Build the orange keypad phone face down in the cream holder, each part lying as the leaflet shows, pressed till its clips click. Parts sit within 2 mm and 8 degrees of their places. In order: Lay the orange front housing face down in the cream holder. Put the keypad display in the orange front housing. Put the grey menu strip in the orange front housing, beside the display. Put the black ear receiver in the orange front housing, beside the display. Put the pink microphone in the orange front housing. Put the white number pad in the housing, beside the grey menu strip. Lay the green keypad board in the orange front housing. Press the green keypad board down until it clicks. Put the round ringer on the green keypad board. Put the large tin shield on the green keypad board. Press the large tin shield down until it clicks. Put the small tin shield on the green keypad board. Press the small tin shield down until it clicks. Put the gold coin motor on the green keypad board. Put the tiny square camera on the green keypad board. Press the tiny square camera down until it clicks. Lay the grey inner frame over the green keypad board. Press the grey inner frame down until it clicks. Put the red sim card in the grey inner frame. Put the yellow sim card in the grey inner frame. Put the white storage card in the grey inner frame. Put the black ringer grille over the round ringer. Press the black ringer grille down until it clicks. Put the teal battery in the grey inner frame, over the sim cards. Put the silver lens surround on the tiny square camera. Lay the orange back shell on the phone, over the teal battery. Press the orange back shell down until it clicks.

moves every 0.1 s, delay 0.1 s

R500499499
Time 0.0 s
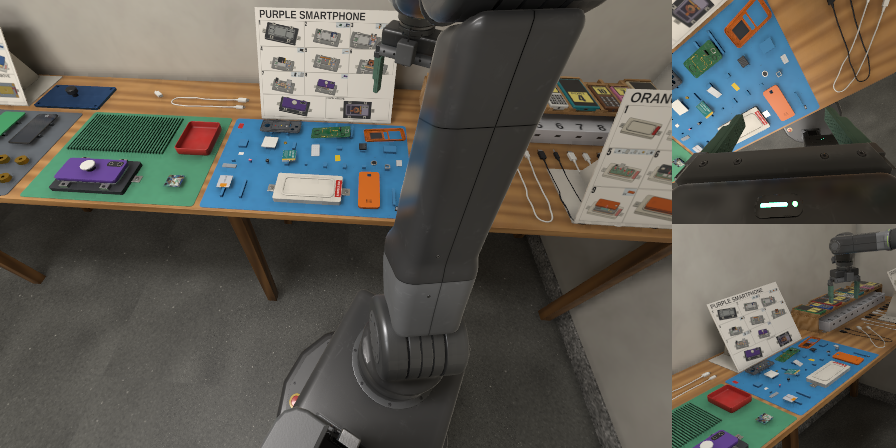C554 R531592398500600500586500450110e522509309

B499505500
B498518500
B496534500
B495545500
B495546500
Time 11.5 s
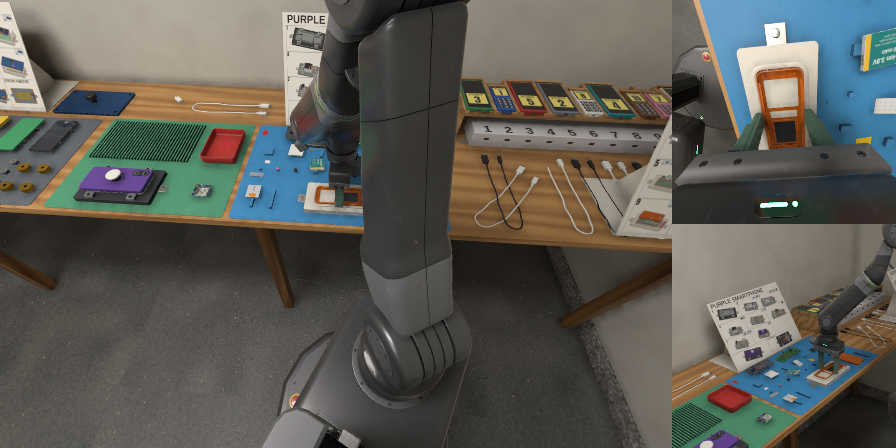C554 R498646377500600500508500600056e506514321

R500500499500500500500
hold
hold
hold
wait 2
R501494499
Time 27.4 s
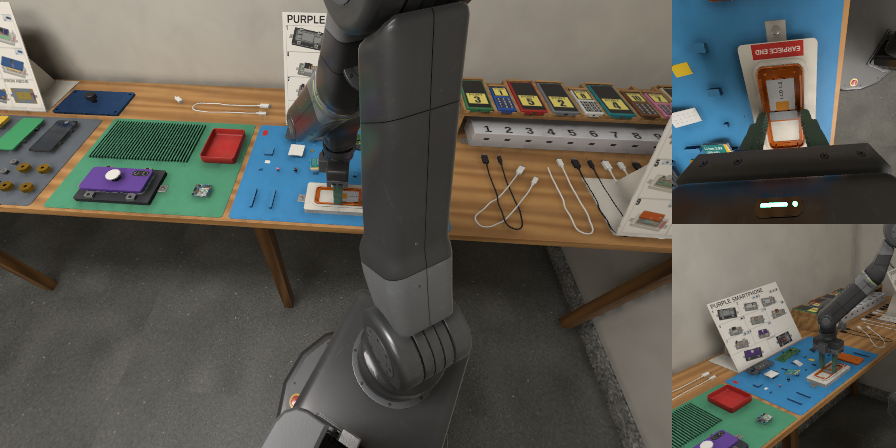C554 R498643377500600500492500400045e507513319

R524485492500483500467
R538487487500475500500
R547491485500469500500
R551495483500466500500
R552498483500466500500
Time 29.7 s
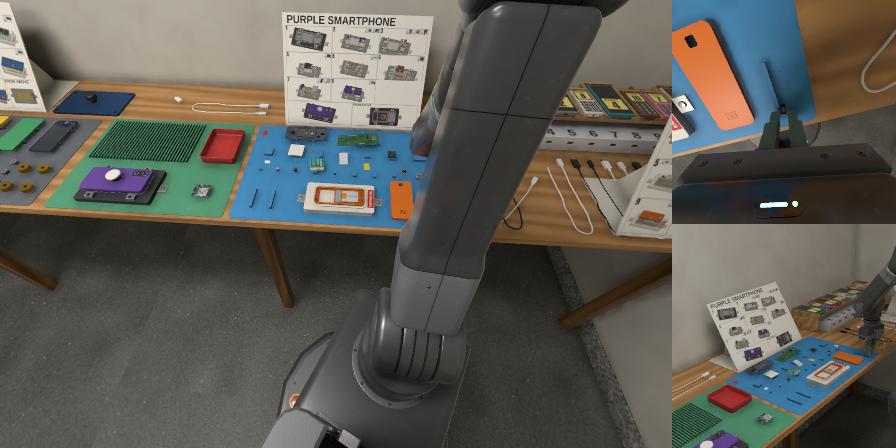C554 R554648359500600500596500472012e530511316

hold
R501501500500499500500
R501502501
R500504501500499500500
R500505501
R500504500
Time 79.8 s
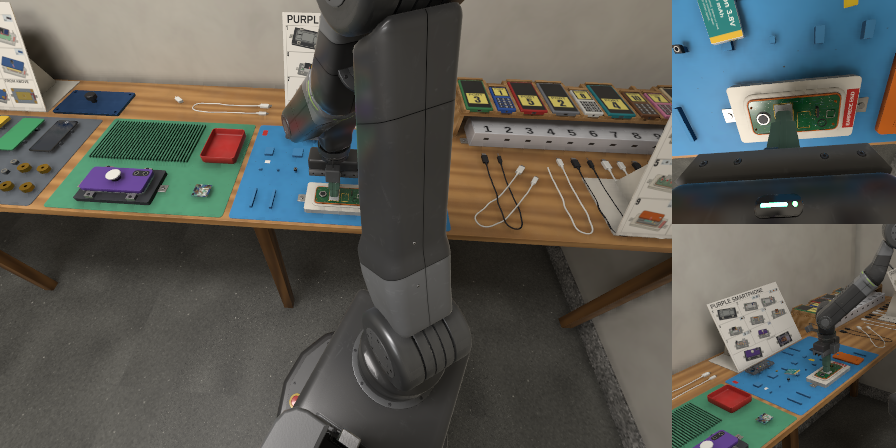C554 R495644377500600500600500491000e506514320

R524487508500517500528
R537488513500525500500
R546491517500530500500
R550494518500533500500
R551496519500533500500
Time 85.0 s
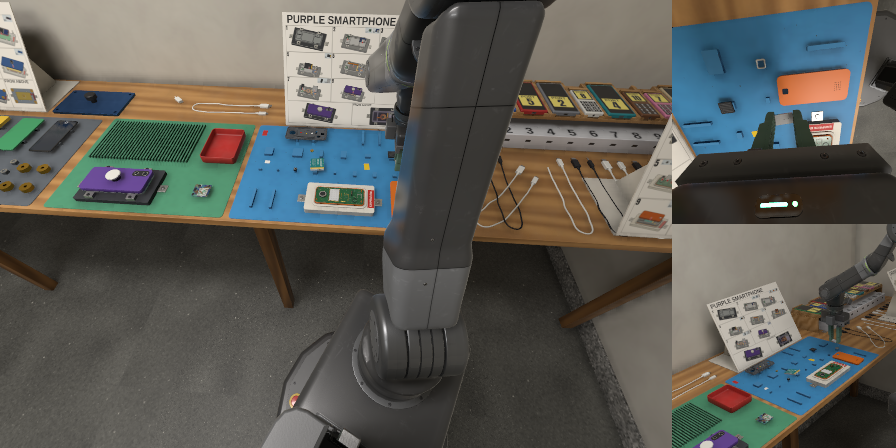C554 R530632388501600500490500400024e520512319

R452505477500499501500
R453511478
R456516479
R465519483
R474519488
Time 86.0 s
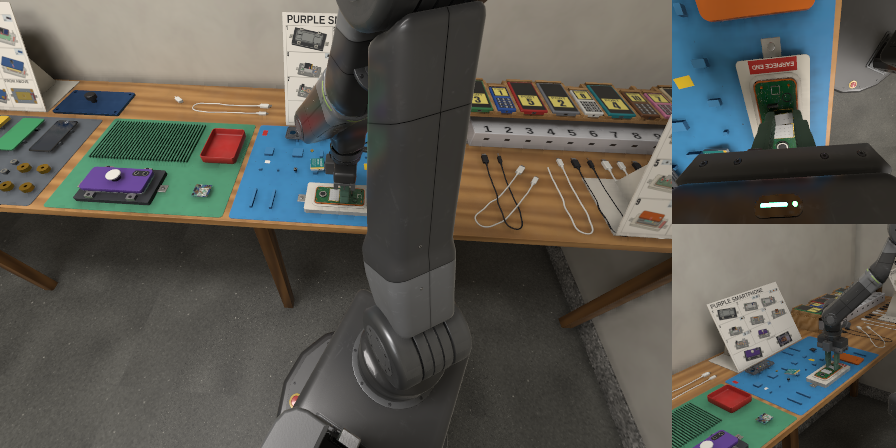C554 R501644375500600500491500400024e508513318

R500500499
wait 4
R501500500
hold
R501499500
R501499500
hold
hold
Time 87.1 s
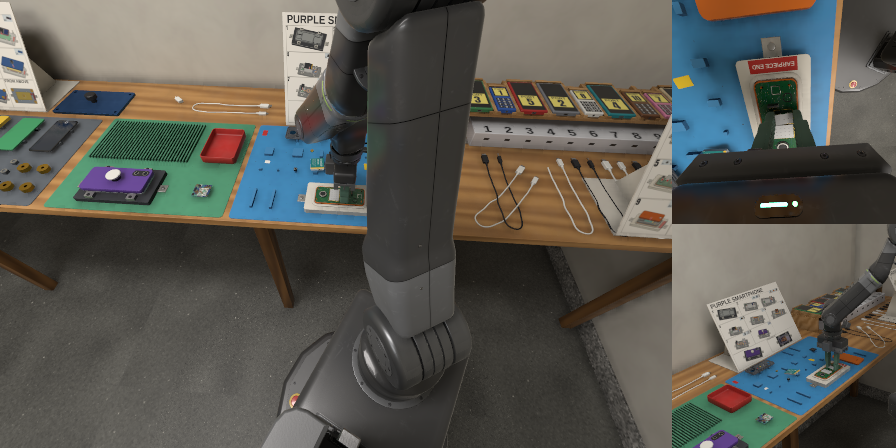C554 R501644375500600500491500400024e508513318

R501501499500498500500
R500503499500497500500
hold
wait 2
R501499500500500500503
hold
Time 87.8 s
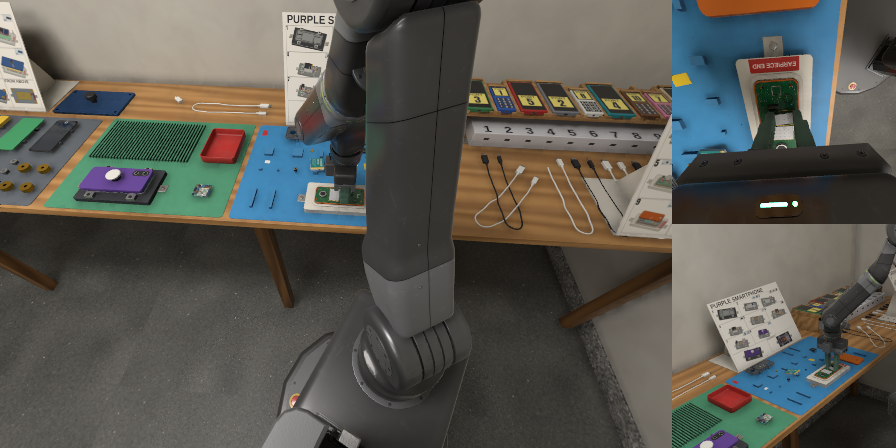C554 R501645375500600500494500400024e508513319

hold
hold
hold
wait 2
R501498499
R501496499
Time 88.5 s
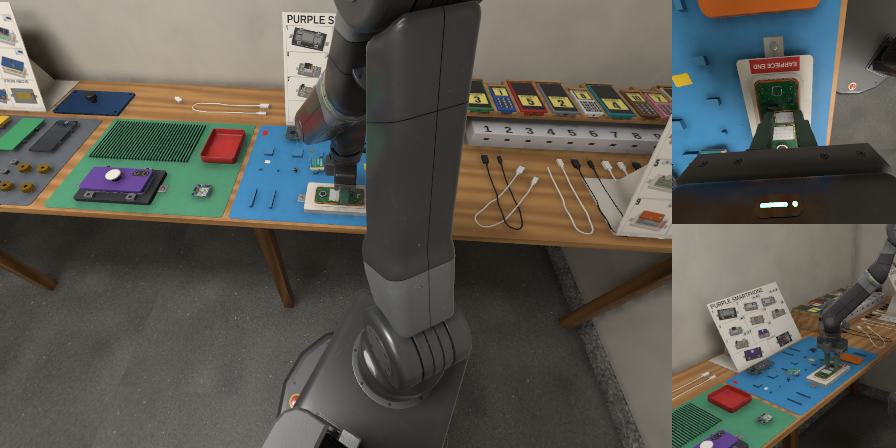C554 R501645375500600500494500400027e508513318

R501496499
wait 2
R501499499500500500473
hold
R500500500
R500500500
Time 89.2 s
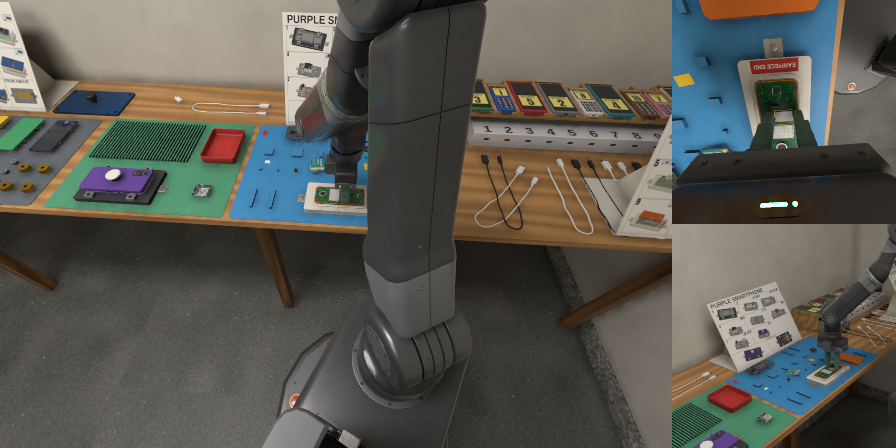C554 R501644375500600500494500400027e509513318

hold
hold
hold
R501502499
R501504499
R500505499
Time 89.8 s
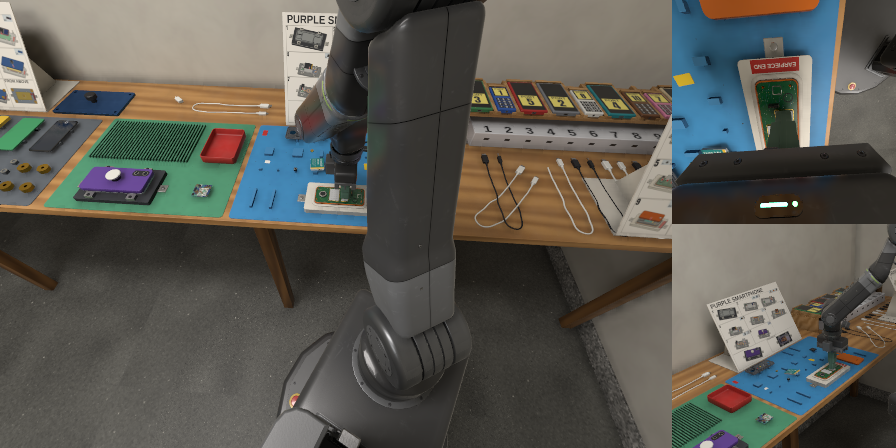C554 R501644375500600500494500400000e508513318

R500506500
R500507500
R500508500
hold
hold
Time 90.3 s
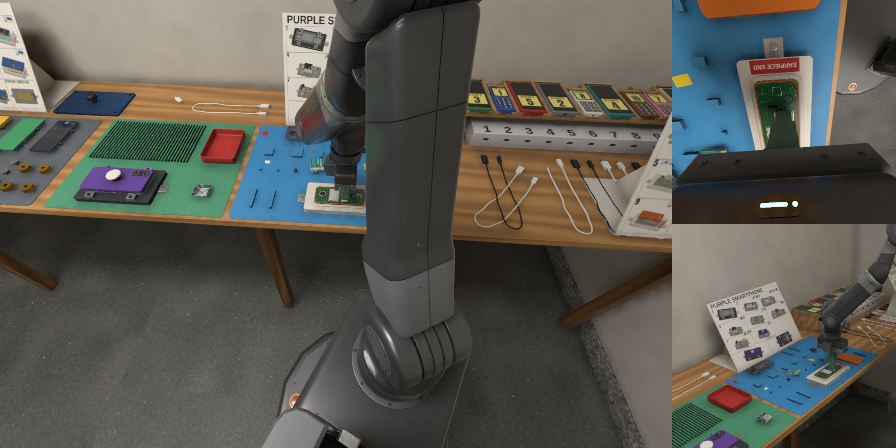C554 R501645375500600500494500400000e508513319

R500501499
R500496501
R496490509
R491486519500500500514
R486487531
R482490540
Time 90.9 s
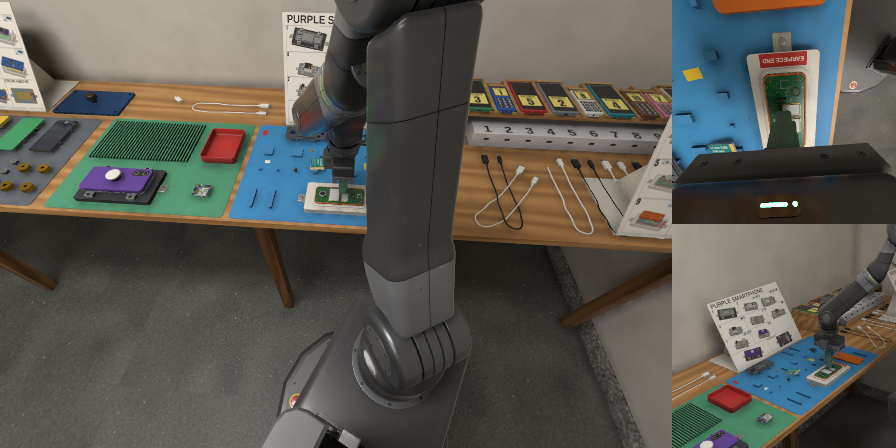C554 R499641381500600500494500400000e507514321

R480494544
R480498545
R480501544
R480503544
R481507543501501500500
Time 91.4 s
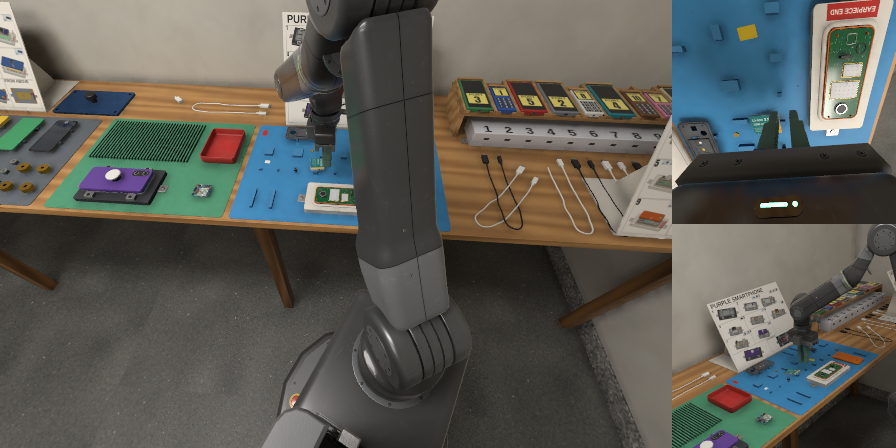C554 R488639405500600500494500400014e500523336

R482510542
R484513534
R488514525
R493512516
R497509509
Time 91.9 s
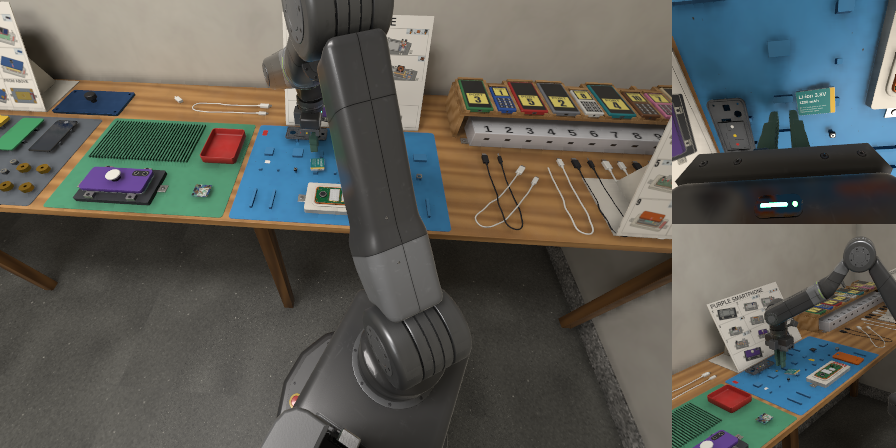C554 R480646423501600500493500400014e494534349

R499505503
R499502501
hold
R500499499
hold
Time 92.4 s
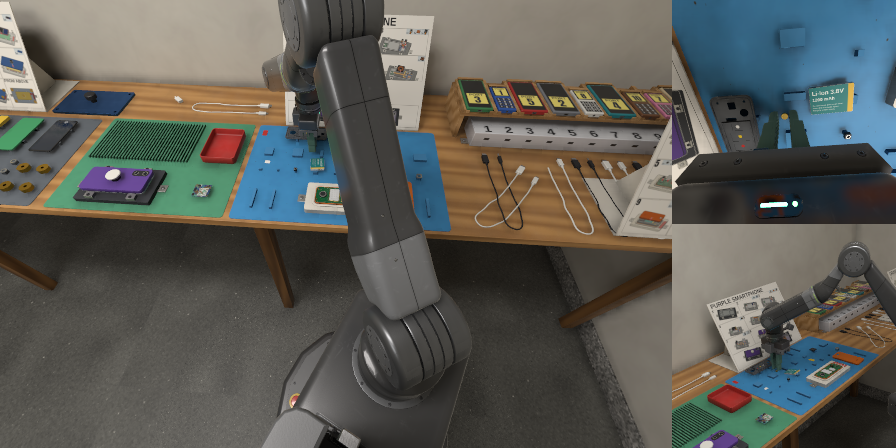C554 R479648425500600500493500400014e494536351

hold
R500500499500501501500
R500501499500502501500
R501503499500502500500
R501505499
R500504499
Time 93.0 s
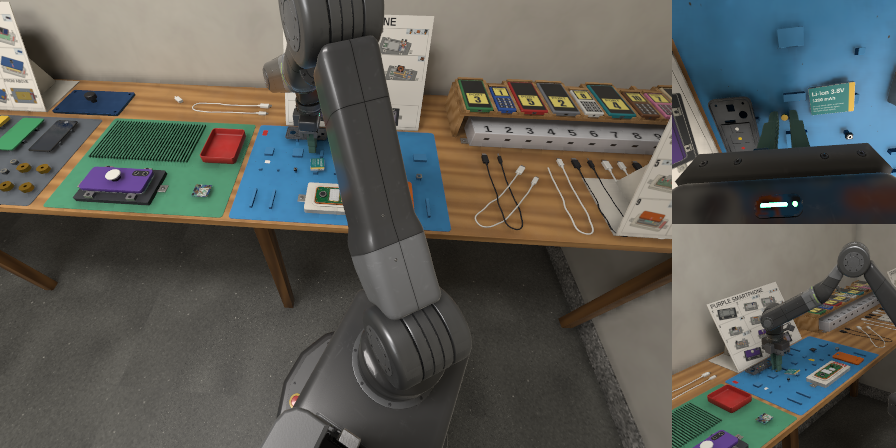C554 R479650425500600500491500400014e494536351

hold
hold
R501500498500500500495
hold
R500499499
hold
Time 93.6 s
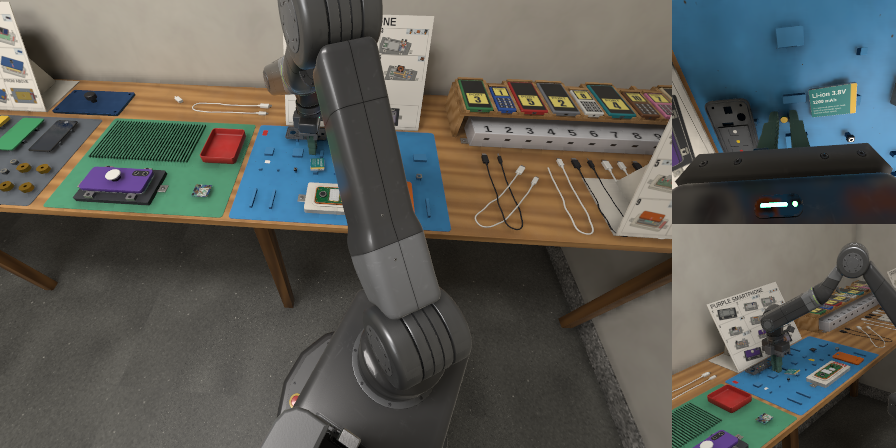C554 R479650425500600500491500400014e494536351

hold
hold
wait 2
R501486499
R501473498
R504469493500501500500
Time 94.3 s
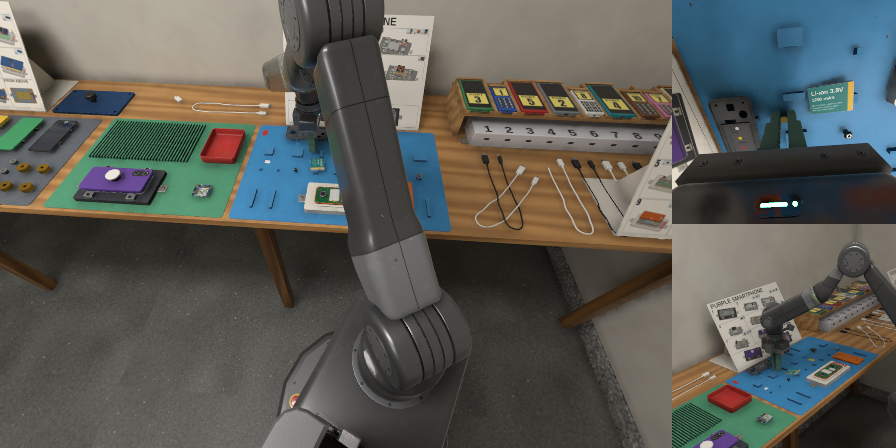C554 R479645425500600500491500400010e495534349

R507473486500503500500
R513473476500504500500
R519473466500505500500
R523477460500505500500
R524484457500505500500
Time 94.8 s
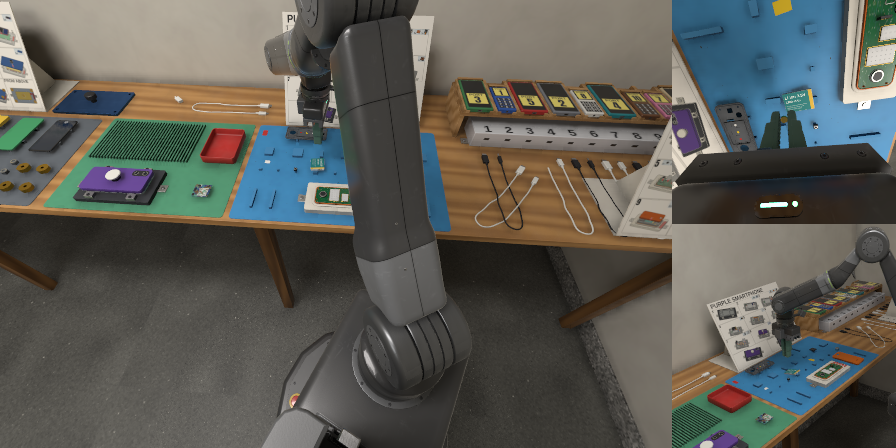C554 R487631411500600500483500401010e502522335

R524491456500505500500
R525496456500506500500
R525501456499506500500
R525506456499505500500
R524513458500505500500
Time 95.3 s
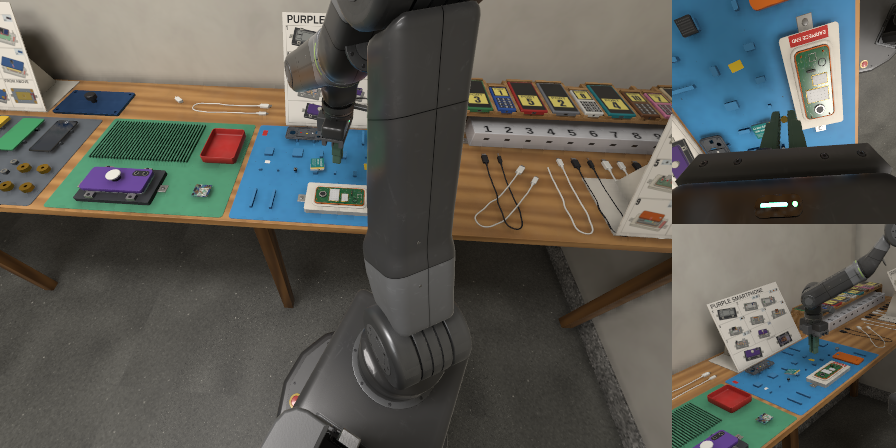C554 R499630388500600500474500404010e510512317

R523518460500505500500
R518520468499504499500
R513520478499503499500
R508517487500503500500
R505513492
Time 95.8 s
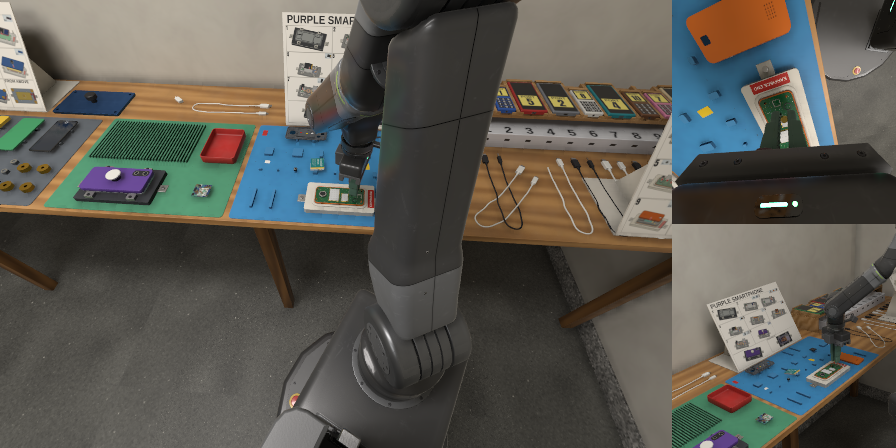C554 R508640373500600500467500406010e512511314

R502507496
R501503499
hold
hold
hold
R500503499
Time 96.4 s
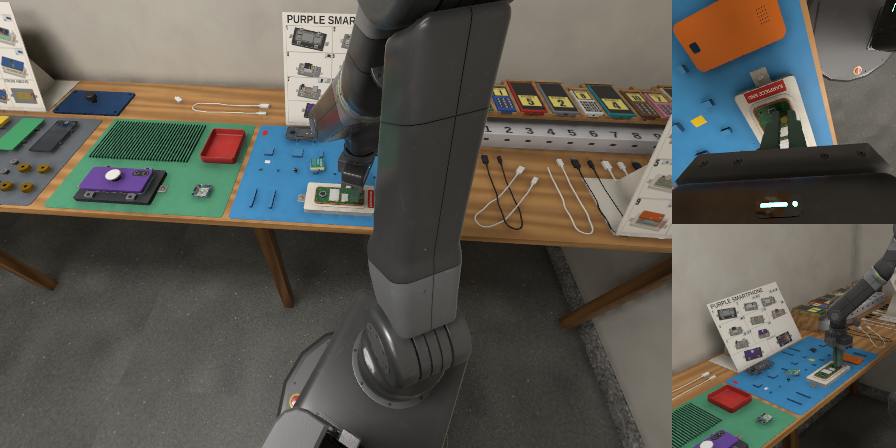C554 R508643373500600500466500406010e512511315

R500506499
R501506499
R501503499
hold
hold
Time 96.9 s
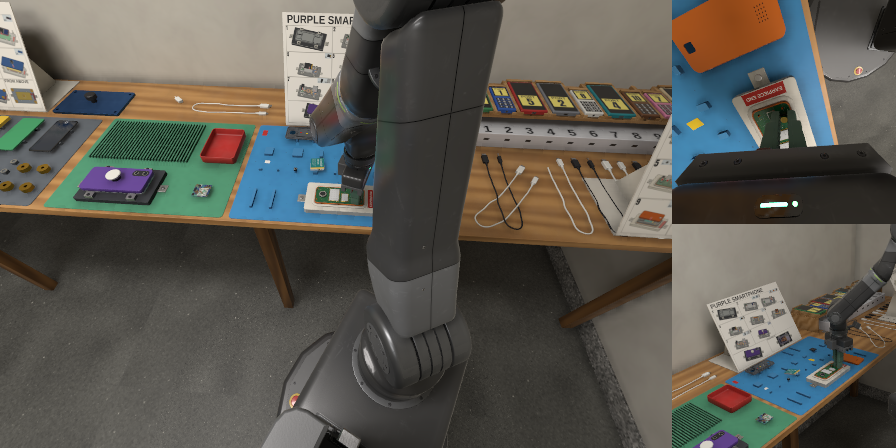C554 R508645372500600500466500406010e511512317

R500500500
R499500500
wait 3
R501499500500500500503
hold
hold
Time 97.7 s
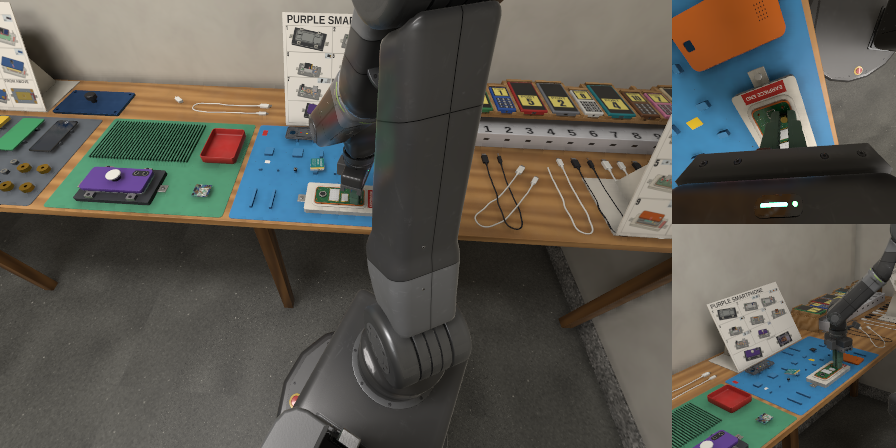C554 R508645373500600500466500406010e511512317

R500500499
hold
hold
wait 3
R501494499
R499488501
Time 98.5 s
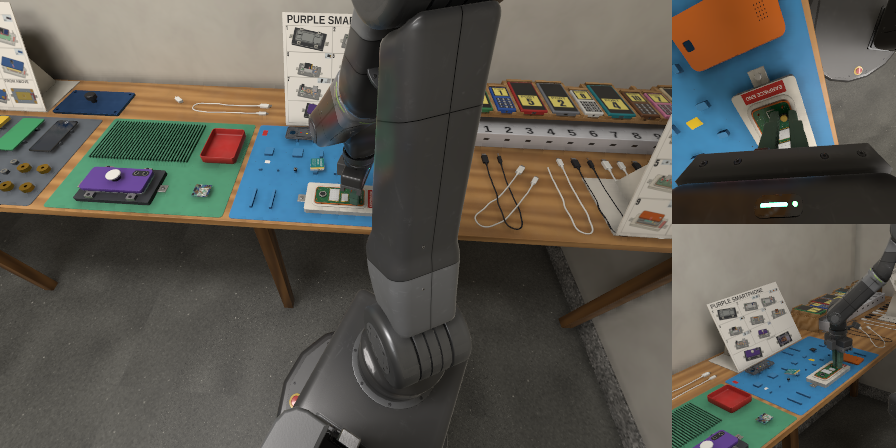C554 R508644372500600500466500406013e511512316

R491484507500498500500
R480485515500496500500
R468487524500494500500
R460491530500493500500
R457496533500492500500
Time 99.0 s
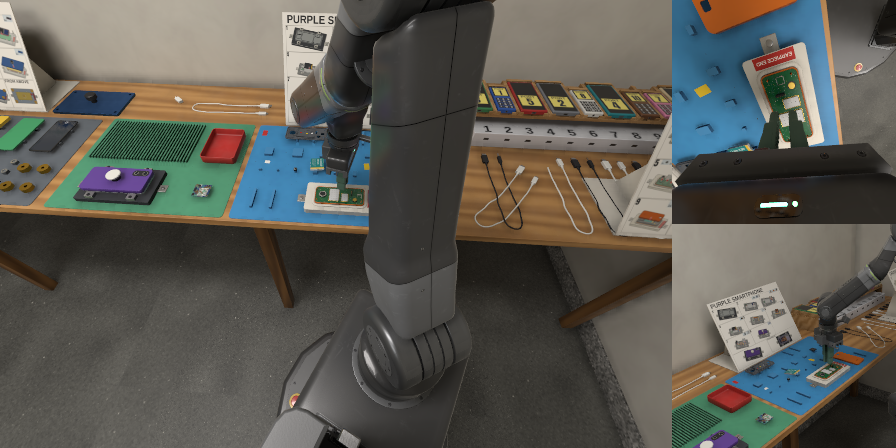C554 R495637382500600500474500403013e507513318

R456500533500492500500
R456505533500492501500
R458509532500493501500
R466512526500494501500
R474514519501495500500
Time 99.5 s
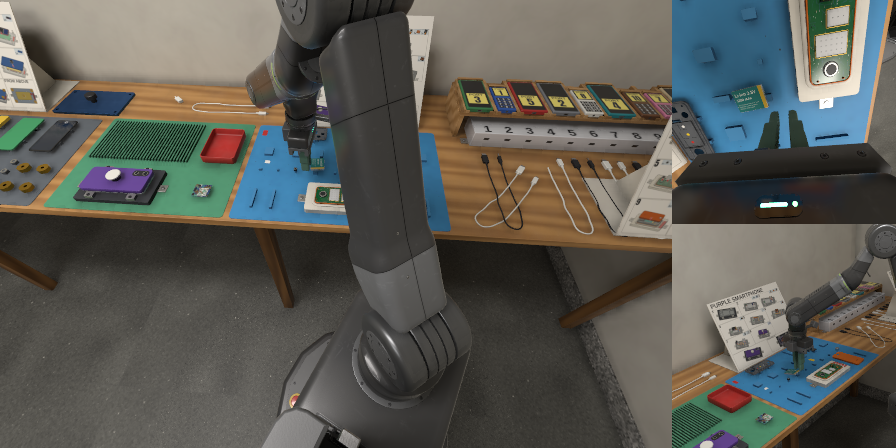C554 R473641399500600499487499401013e495522332

R484513512501496500500
R491510507
R496506503500499501500
hold
R500501500
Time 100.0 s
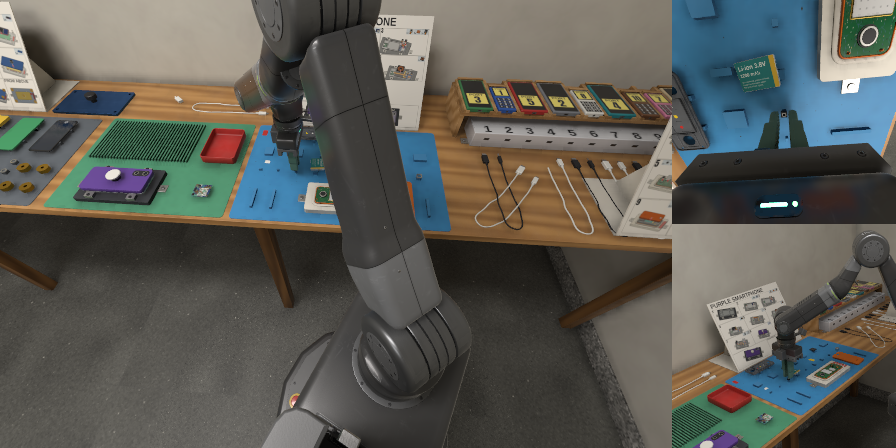C554 R468646403500600500491500400013e490526337

hold
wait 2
R501500499
R501501498
R501504499
R501505499
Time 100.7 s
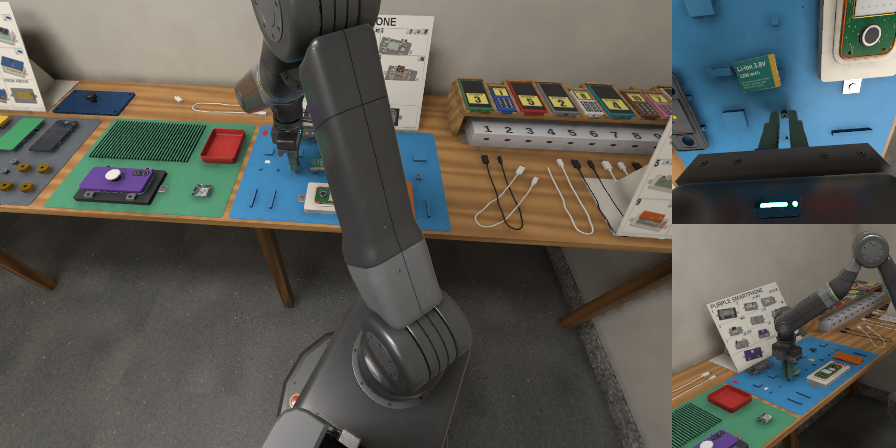C554 R468646403500600500491500400013e490527337

R501504499
hold
hold
R500500499500499500496
hold
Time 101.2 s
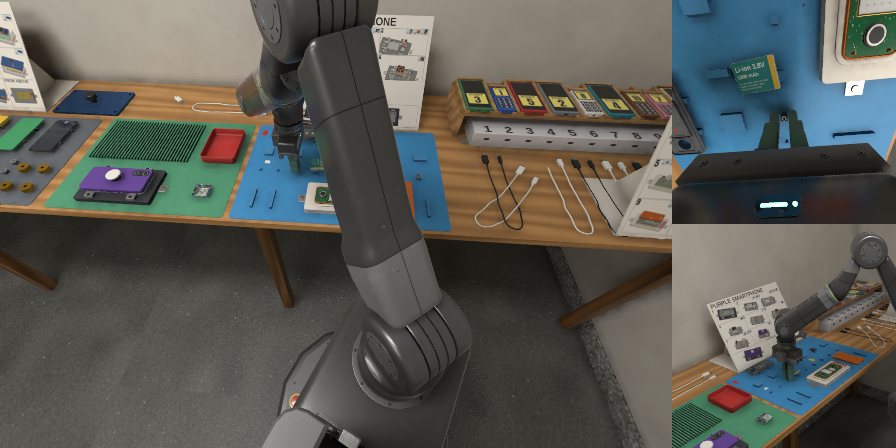C554 R468648403500600500492500400013e490527338

hold
hold
R501499499
hold
hold
R501490499
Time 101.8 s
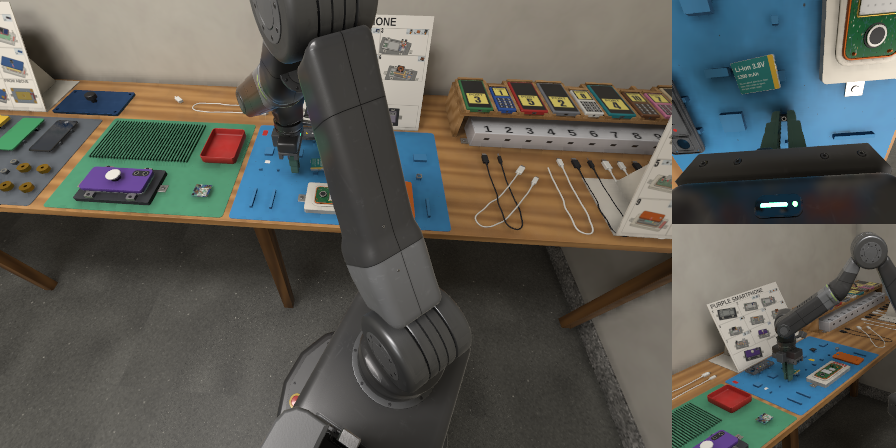C554 R468648403500600500492500400009e490527338

R502480499
R508477495
R515480490
R526482483
R534484478
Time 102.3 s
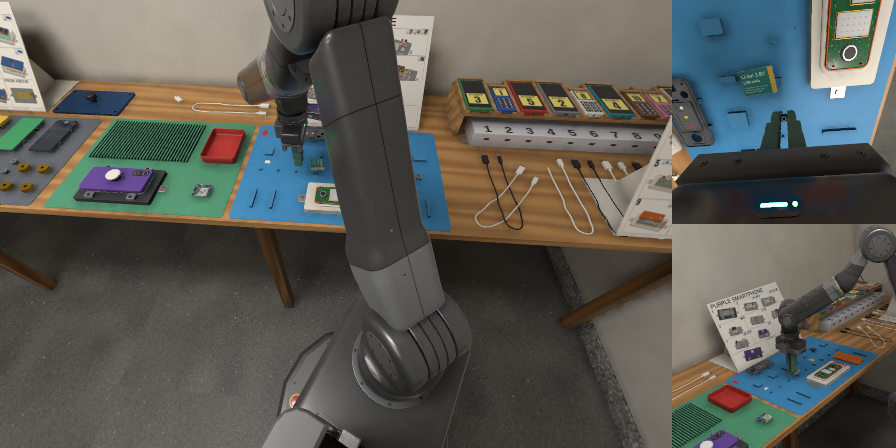C554 R475638399500600500492500400009e496521330

R539489475
R540494474
R540498474
R540501475
R540506475500501500500
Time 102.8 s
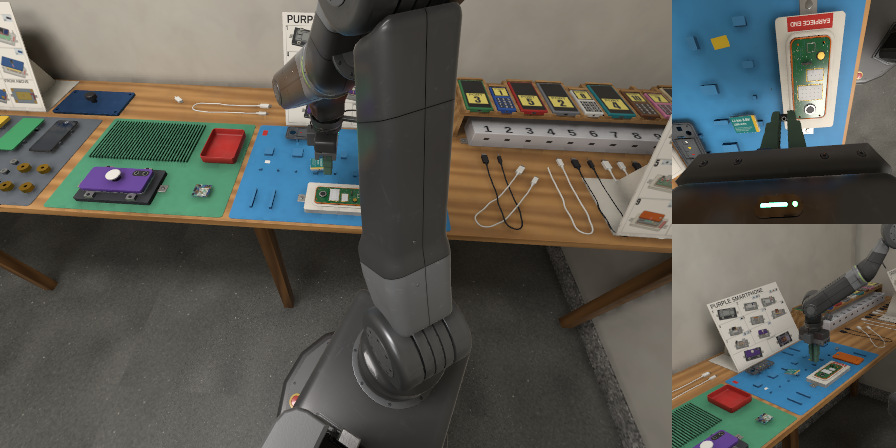C554 R495635386500600500492500400009e507513319

R538510476
R531513480
R523513485
R515512490
R509510494
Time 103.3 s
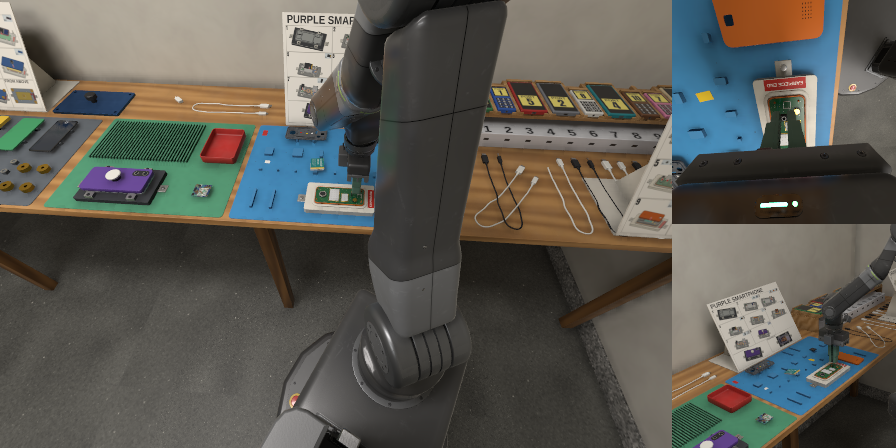C554 R510642377499600500491500400009e512512317

R504506497
R502502499
R501500499
hold
hold
R500501500
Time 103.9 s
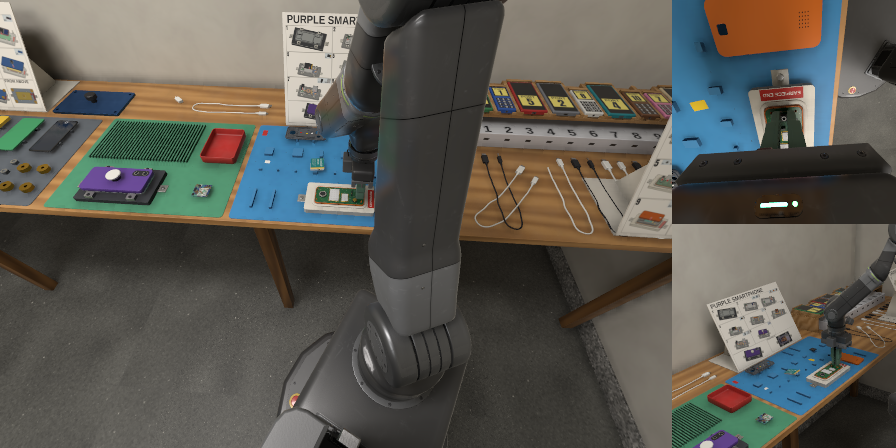C554 R511644376500600500491500400009e512512318

R500503500
hold
R500500499
hold
hold
R501500499500500500503
